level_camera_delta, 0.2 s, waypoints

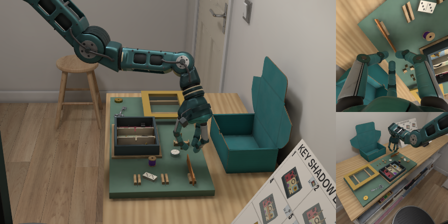R 106 697 1156, 0 100 0, -59 0 81, 20, tips 0 -18 152, 16 9 153, -16 9 153. Base. Camera 803, 2 45 89, 100 -5 0

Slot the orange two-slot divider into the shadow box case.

R500510500500500500500t500499500i500500500m500500500 B500500500
